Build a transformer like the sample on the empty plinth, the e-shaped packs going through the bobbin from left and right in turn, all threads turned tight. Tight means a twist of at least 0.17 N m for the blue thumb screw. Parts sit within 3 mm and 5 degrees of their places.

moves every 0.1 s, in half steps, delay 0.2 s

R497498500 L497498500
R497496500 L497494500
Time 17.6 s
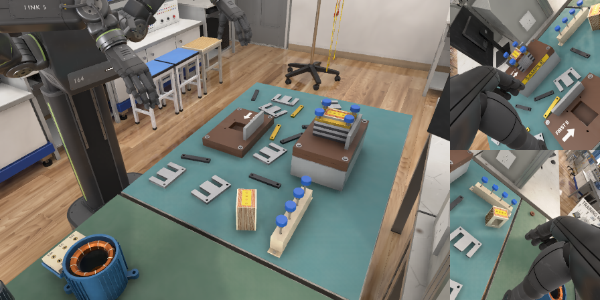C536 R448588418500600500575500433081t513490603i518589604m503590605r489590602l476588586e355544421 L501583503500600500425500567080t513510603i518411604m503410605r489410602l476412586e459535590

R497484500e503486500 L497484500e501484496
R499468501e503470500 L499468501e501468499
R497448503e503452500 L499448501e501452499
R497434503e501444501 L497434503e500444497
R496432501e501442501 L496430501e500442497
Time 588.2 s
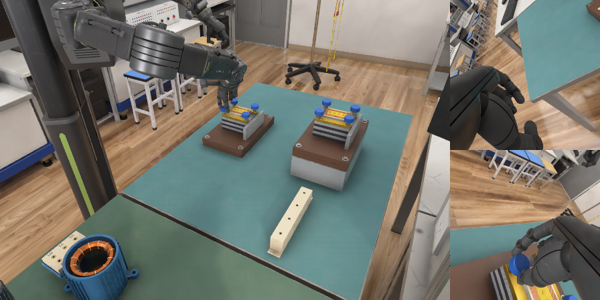C536 R494632483499600500490500599004t503527605i524551605m505538559r492534553l483533548e463558403 L488615589500600500404500528016t514480590i514441592m505464562r492466555l482467550e403555635

Rt514518493i494484493
hold
Rt511520492
Rt509521492
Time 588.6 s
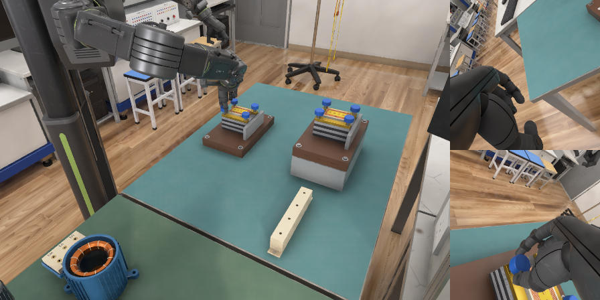C536 R494632483499600500490500599009t509524605i518554605m505538559r492534553l483533548e463558403 L488615589500600500404500528016t514480590i514441592m505464562r492466555l482467550e403555635

Rt502499499i497503500
Rt501496499i497506500
Rt499496500i499505500
Rt493498500i505502500
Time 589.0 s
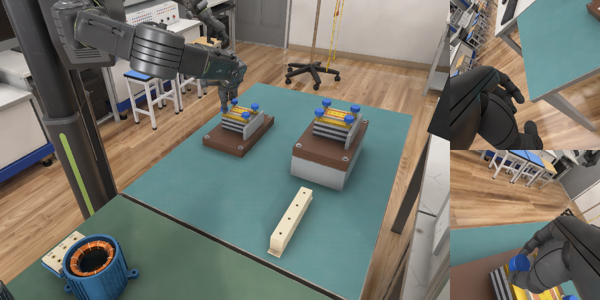C536 R494632483499600500490500599012t514523605i514557605m505538559r492534553l483533548e463558404 L488615589500600500404500528016t514480590i514441592m505464562r492466555l482467550e403555635

Rt488502500i512498500
Rt486507500i514494500
Rt490508500i509492500
Rt500511500i501490499
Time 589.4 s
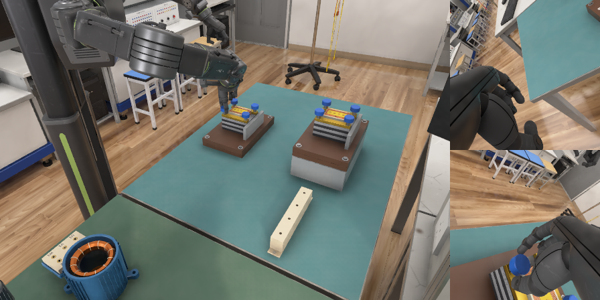C536 R494632483499600500490500599015t505521604i521559605m505538559r492534553l483533548e463558403 L488615589500600500404500528016t514480590i514441592m505464562r492466555l482467550e403555635

Rt510515498i493485496
Rt515518496i491483493
Rt516512498i493488495
hold
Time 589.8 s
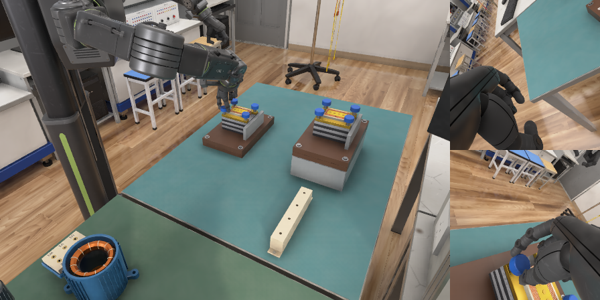C536 R494632483499600500490500599002t500529605i525550605m505538559r492534553l483533548e463558403 L488615588500600500404500528016t514480590i514441592m505464562r492466555l482467550e403555635

Rt515513497
Rt515515495i493486494
Rt515516494i493486493
Rt514518493
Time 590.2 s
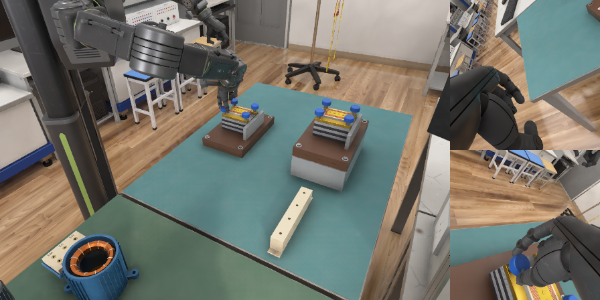C536 R494632483499600500490500599005t503527605i524551605m505538559r492534553l483533548e463558403 L488615589500600500404500528016t514480590i514441592m505464562r492466555l482467550e403555635

Rt513519492i496483493
Rt511520492i497482493
hold
Rt502500500i497502500
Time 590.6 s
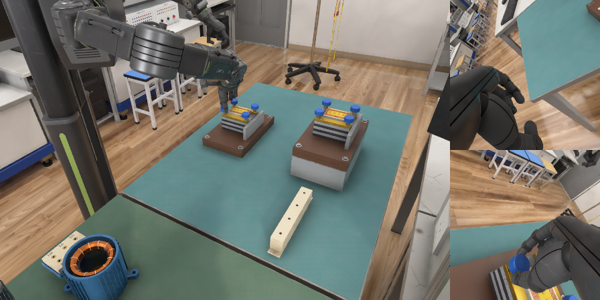C536 R494632483499600500490500599009t510524605i516555605m505538559r492534553l483533548e463558403 L488615589500600500404500528016t514480590i514441592m505464562r492466555l482467550e403555635

Rt500497499i499505500
Rt500496499i500505500
Rt496497500i504503500
Rt489500500i510499500
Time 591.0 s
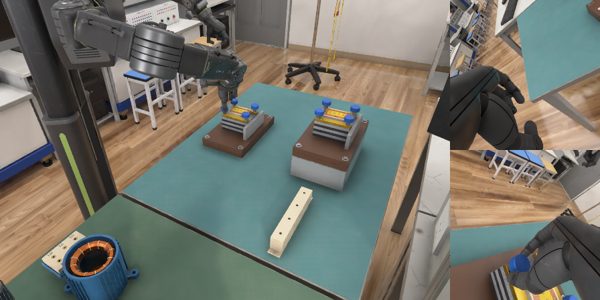C536 R494632483499600500490500599013t514522605i512558605m505538559r492534553l483533548e463558403 L488615589500600500404500528016t514480590i514441592m505464562r492466555l482467550e403555635

Rt485505500i514495500
R499500499t487508500i512493500
Rt496510500i504492499
Rt507514499i496487497
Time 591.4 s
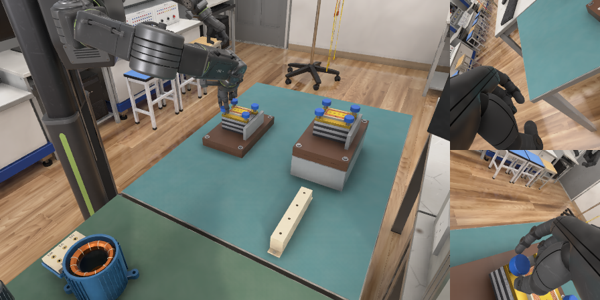C536 R494632483499600500490500599012t501522605i524557605m505538559r492534553l483533548e463558403 L488615589500600500404500528016t514480590i514441592m505464562r492466555l482467550e403555635

Rt514517497i491483494
Rt516512498i492487495
Rt516511498
Rt515512497
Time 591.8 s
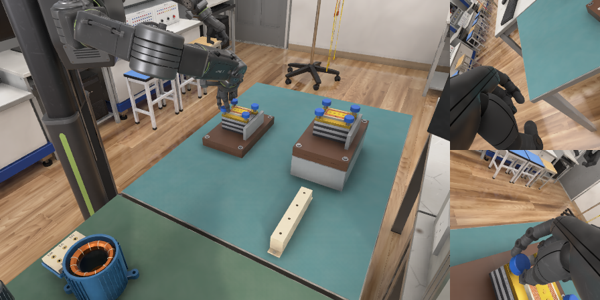C536 R494632483499600500490500599001t501530605i525550604m505538559r492534553l483533548e463558403 L488615588500600500404500528016t514480590i514441592m505464562r492466555l482467550e403555635

Rt514514495
Rt514516494i494486494
Rt514518493i494485493
hold
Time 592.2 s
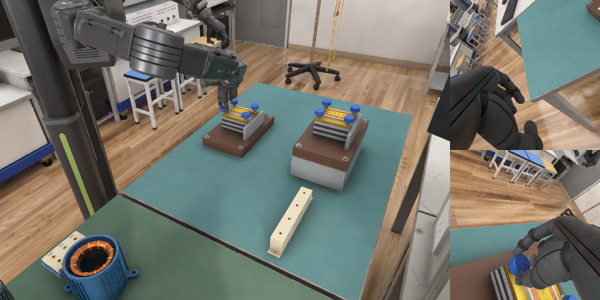C536 R494632483499600500490500599006t505526605i522552605m505538559r492534553l483533548e463558403 L488615589500600500404500528016t514480590i514441592m505464562r492466555l482467550e403555635

Rt511520492i497483493
Rt509521492
Rt503500499i497501500
Rt501498499i499503500
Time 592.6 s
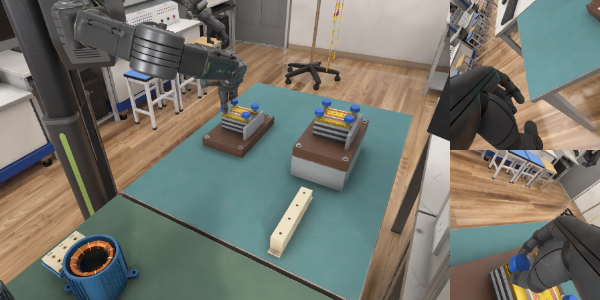C536 R494632483499600500490500599010t512524605i515555605m505538559r492534553l483533548e463558403 L488615589500600500404500528016t514480590i514441592m505464562r492466555l482467550e403555635

Rt500496499i499505500
Rt498497500i502503500
Rt492499500i507501500
Rt486503500i512497500
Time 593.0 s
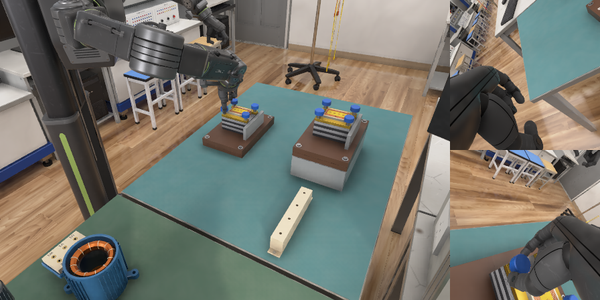C536 R494632483499600500490500599015t514521604i513560605m505538559r492534553l483533548e463558403 L488614589500600500404500528016t514480590i514441592m505464562r492466555l482467550e403555635

Rt486507500i513493500
Rt492508500i508492500
Rt502512499i499489498
Rt511516498i492484495
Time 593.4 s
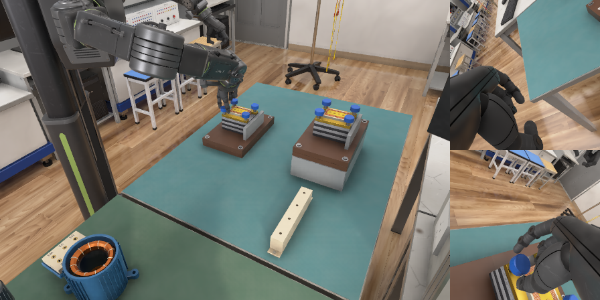C536 R494632483499600500490500599010t499524604i526556605m505538559r492534553l483533548e463558403 L488615589500600500404500528016t514480590i514441592m505464562r492466555l482467550e403555635

Rt514517497i491483494
Rt516511498i493487495
Rt516512498
Rt516513497i493487494
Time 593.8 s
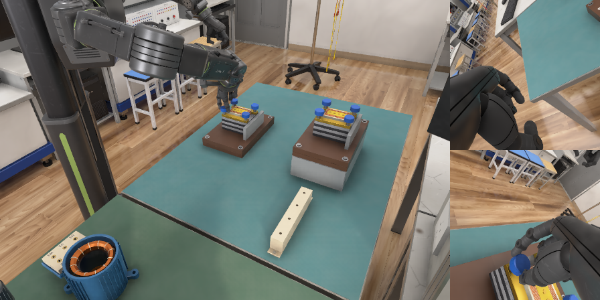C536 R494632483499600500490500599001t501530604i525550605m505538559r492534553l483533548e463558403 L488615588500600500404500528016t514480590i514441592m505464562r492466555l482467550e403555635

Rt515515495i493486493
Rt514516494
Rt514518493i495484493
Rt513519492i496483493
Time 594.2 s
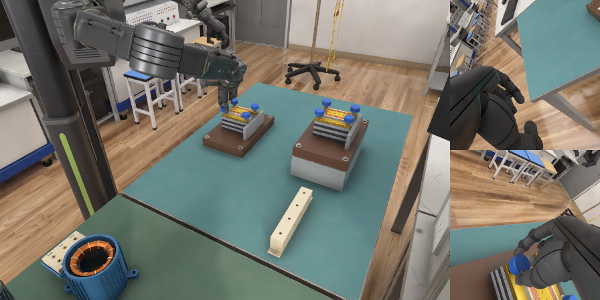C536 R494632483499600500490500599007t505526605i521553605m505538559r492534553l483533548e463558403 L488615589500600500404500528016t514480590i514441592m505464562r492466555l482467550e403555635

hold
hold
Rt502499500i496502500
Rt501496500i497505500
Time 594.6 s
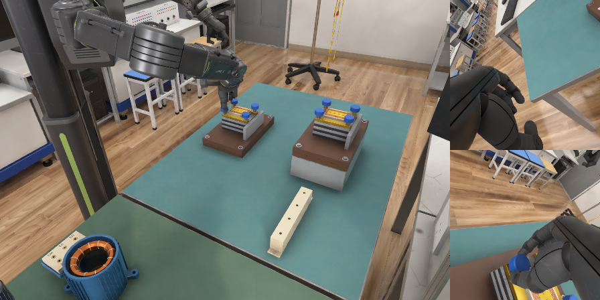C536 R494632483499600500490500599010t512524605i515555605m505538559r492534553l483533548e463558403 L488615589500600500404500528016t514480590i514441592m505464562r492466555l482467550e403555635

Rt500496500
Rt495498500i505502500
Rt489501500i511499500
Rt485506500i514495500
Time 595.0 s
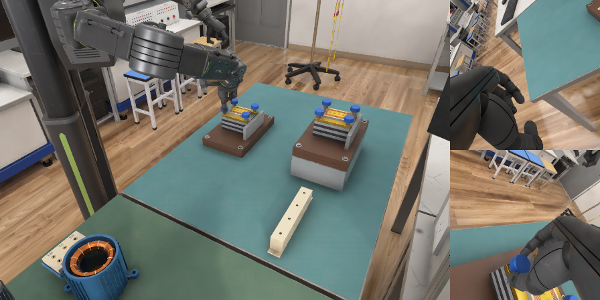C536 R494632483499600500490500599015t513521605i513560605m505538559r492534553l483533548e463558403 L488614589500600500404500528016t514480590i514441592m505464562r492466555l482467550e403555635

Rt489508500i511493500
Rt498510499i503491499
Rt508514498i494486496
Rt514517497i490482494
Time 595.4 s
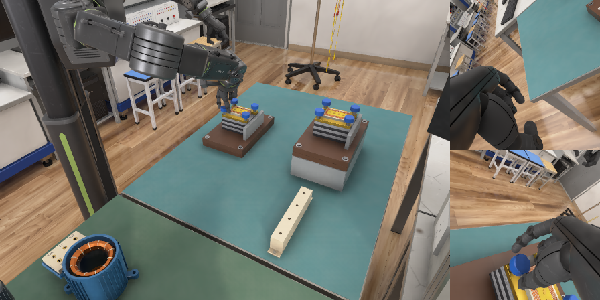C536 R494632483499600500490500599008t498526605i528555605m505538559r492534553l483533548e463558403 L488615589500600500404500528016t514480590i514441592m505464562r492466555l482467550e403555635

Rt516511498i493487495
hold
Rt515511497i494487494
Rt514513496i493487494
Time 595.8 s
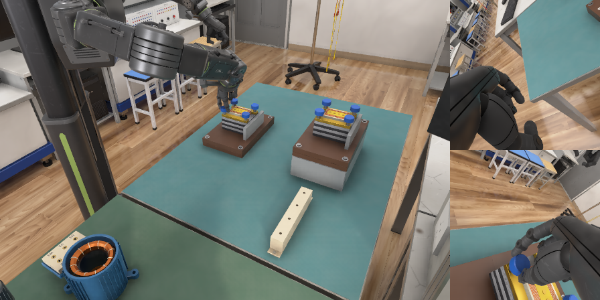C536 R494632483500600500490500599001t502530605i525550605m505538559r492534553l483533548e463558403 L488614589500600500404500528016t514480590i514441592m505464562r492466555l482467550e403555635

Rt513515494i492486493
Rt513517493
hold
Rt511520492i497482493
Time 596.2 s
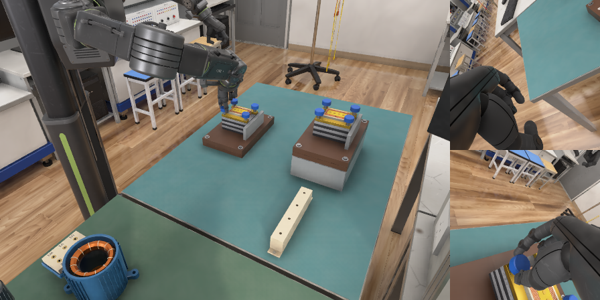C536 R494632483499600500490500599007t507526605i520553605m505538559r492534553l483533548e463558403 L488614589500600500404500528016t514480590i514441592m505464562r492466555l482467550e403555635

hold
Rt503500500i496501500
Rt502497500i498504500
Rt501496500i499505500
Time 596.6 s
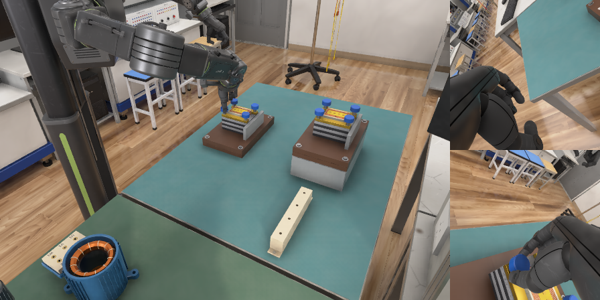C536 R494632483499600500490500599010t513524605i514555605m505538559r492534553l483533548e463558403 L488615589500600500404500528016t514480590i514441592m505464562r492466555l482467550e403555635

Rt497497499i502503499
Rt491500500i509500500
Rt486504500i513496500
Rt486507500i513493500
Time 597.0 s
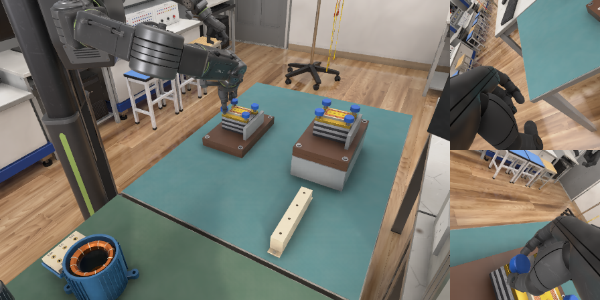C536 R494632483499600500490500599016t512520605i514560605m505538559r492534553l483533548e463558403 L488615589500600500404500528016t514480590i514441592m505464562r492466555l482467550e403555635

Rt494509499i506492499
Rt504513499i497488498
Rt513517497i492484495
Rt514517496i491484494
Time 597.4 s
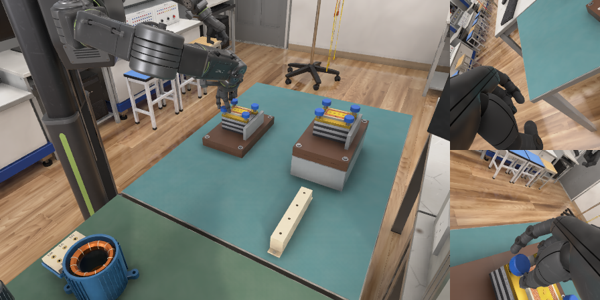C536 R494632483499600500490500599007t498526605i528554605m505538559r492534553l483533548e463558403 L488615589500600500404500528016t514480590i514441592m505464562r492466555l482467550e403555635

R497500500t516511498i493488495
Rt516511498i493487495
Rt516513496
Rt515515495i494486494
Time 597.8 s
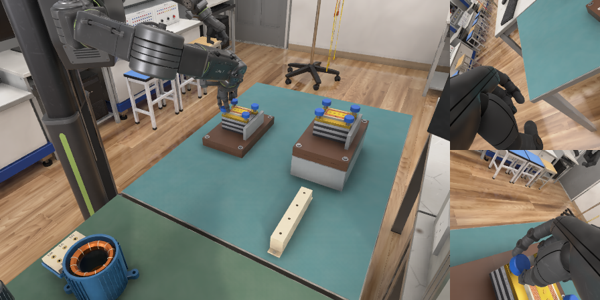C536 R494632483499600500490500599003t502528605i524551605m505538559r492534553l483533548e463558403 L488614588500600500404500528016t514480590i514441592m505464562r492466555l482467550e403555635

Rt514517493i494485493
Rt513519493
Rt512520492i496483493
hold
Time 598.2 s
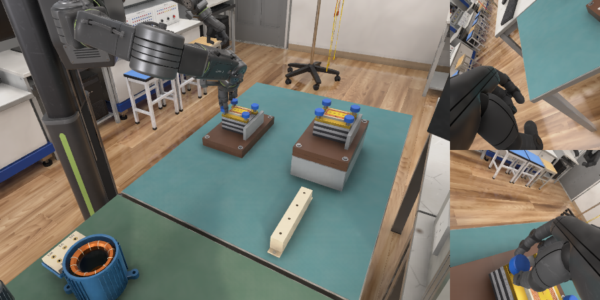C536 R494632483499600500490500599008t508525605i519554605m505538559r492534553l483533548e463558403 L488615589500600500404500528016t514480590i514441592m505464562r492466555l482467550e403555635

hold
Rt503498500i496503500
Rt502496500i496506500
Rt500496500i499505500
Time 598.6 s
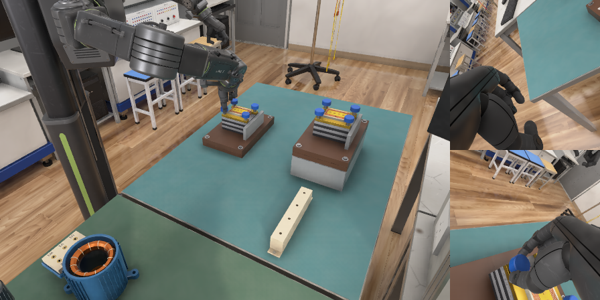C536 R494632483499600500490500599010t513524605i515555605m505538559r492534553l483533548e463558404 L488615589500600500404500528016t514480590i514441592m505464562r492466555l482467550e403555635

Rt494498500i506502500
Rt487502500i512498500
Rt485507500i513494500
Rt490508499i509493499
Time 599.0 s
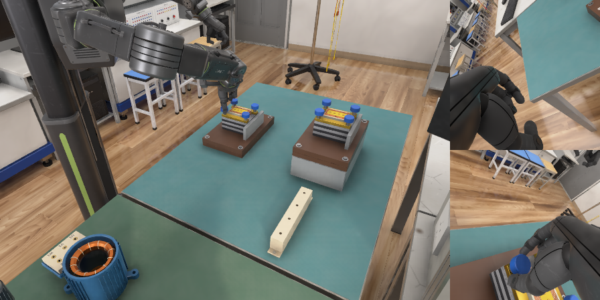C536 R494633483499600500490500599016t510520605i517560605m505538559r492534553l483533548e463558403 L488614589500600500404500528016t514480590i514441592m505464562r492466555l482467550e403555635

Rt501511499i501490499
Rt510515498i493485496
Rt514517497i491483494
Rt516512498i493488495
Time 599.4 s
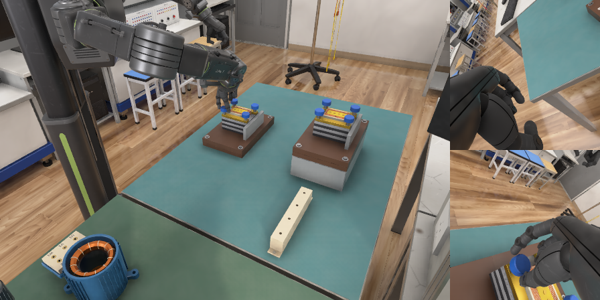C536 R494632483499600500490500599003t499528604i526551605m505538559r492534553l483533548e463558403 L488615589500600500404500528016t514480590i514441592m505464562r492466555l482467550e403555635

hold
Rt516513497
Rt515515495i494486494
Rt514517494
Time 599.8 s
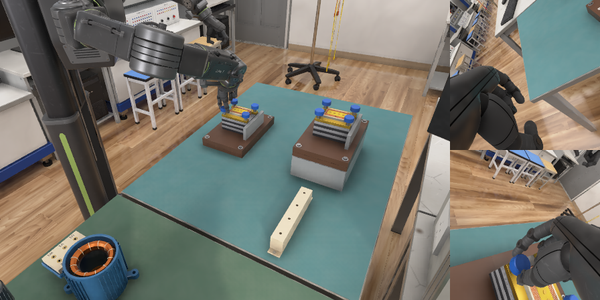C536 R494632483499600500490500599004t503527605i523551605m505538559r492534553l483533548e463558403 L488615589500600500404500528016t514480590i514441592m505464562r492466555l482467550e403555635

Rt514518493i494485493
hold
Rt512520492i495483493
hold
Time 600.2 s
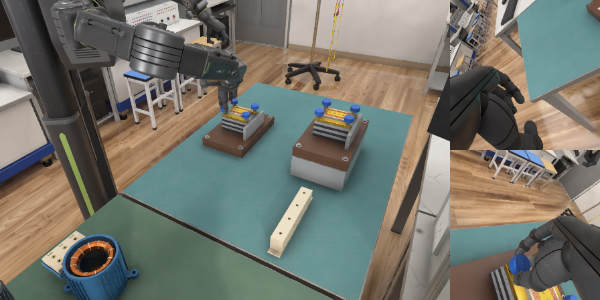C536 R494632483499600500490500599008t507525605i519554605m505538559r492534553l483533548e463558403 L488615589500600500404500528016t514480590i514441592m505464562r492466555l482467550e403555635

Rt503500499i496502500
Rt501497499i500505500
Rt500496500i500505500
Rt496497500i504503500
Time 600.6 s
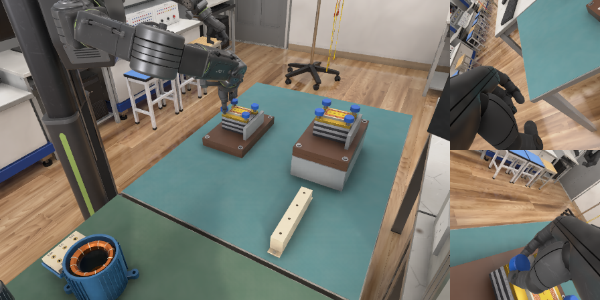C536 R494633483499600500490500599012t514523605i512557605m505538559r492534553l483533548e463558404 L488615589500600500404500528016t514480590i514441592m505464562r492466555l482467550e403555635

Rt489500500i510499500
Rt485505500i513495500
Rt487508500i512493500
Rt496510500i504492500
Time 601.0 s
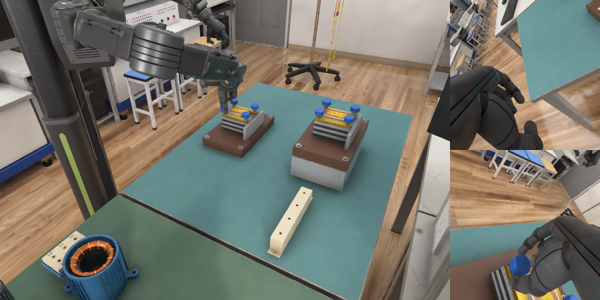C536 R494632483499600500490500599015t507520605i519560605m505538559r492534553l483533548e463558403 L488615589500600500404500528016t514480590i514441592m505464562r492466555l482467550e403555635

Rt507514499i496487497
Rt514517497i491483494
Rt517512498i493487495
hold
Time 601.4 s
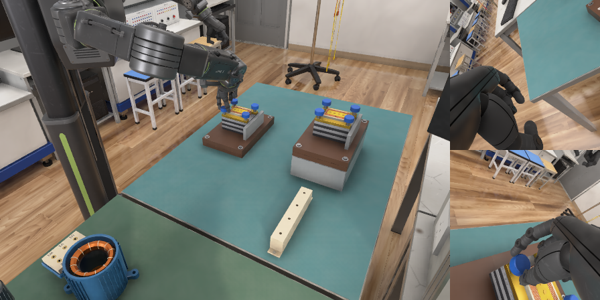C536 R494633483499600500490500599002t500529605i525550605m505538559r492534553l483533548e463558403 L488615588500600500404500528016t514480590i514441592m505464562r492466555l482467550e403555635

Rt515512497i493487495
Rt515514496i493486494
Rt514516494i493486493
Rt514518493
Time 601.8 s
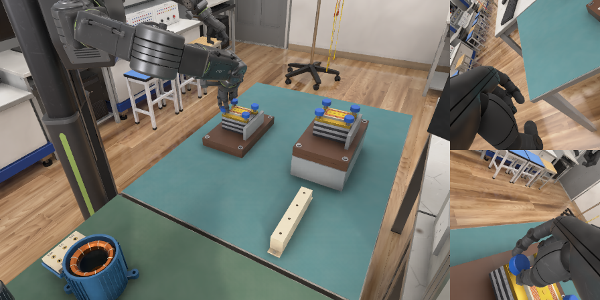C536 R494632483499600500490500599005t504527605i523551605m505538559r492534553l483533548e463558403 L488615589500600500404500528016t514480590i514441592m505464562r492466555l482467550e403555635

Ri495484493
Rt511520492
Rt510521492
Rt503501499i497501500
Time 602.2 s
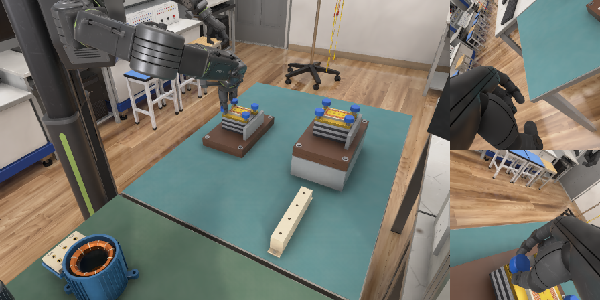C536 R494633483499600500490500599009t510524605i517555605m505538559r492534553l483533548e463558404 L488615589500600500404500528016t514480590i514441592m505464562r492466555l482467550e403555635

Rt502498499i497504500
Rt502496499i498505500
Rt499497500i501504500
Rt492499500i507501500
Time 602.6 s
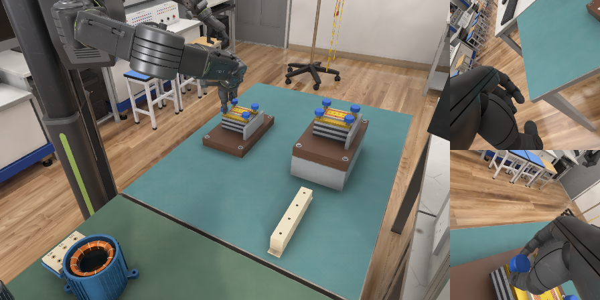C536 R494633483499600500490500599013t513522604i513558605m505538559r492534553l483533548e463558403 L488615589500600500404500528016t514480590i514441592m505464562r492466555l482467550e403555635

Rt486504500i512497500
Rt486507500i514493500
Rt492508500i508492500
Rt502512499i499489498
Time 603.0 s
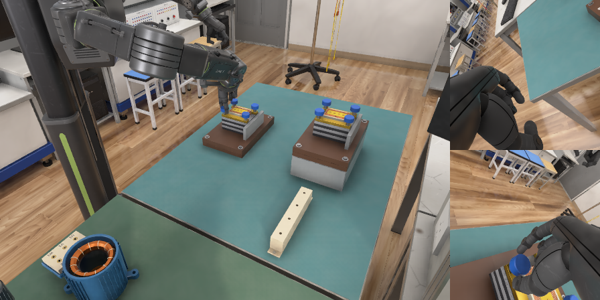C536 R494632483499600500490500599014t503522604i522559605m505538559r492534553l483533548e463558403 L488615589500600500404500528016t514480590i514441592m505464562r492466555l482467550e403555635

Rt511516498i492484495
Rt514517497i491483494
Rt516511498i493488495
Rt516512498
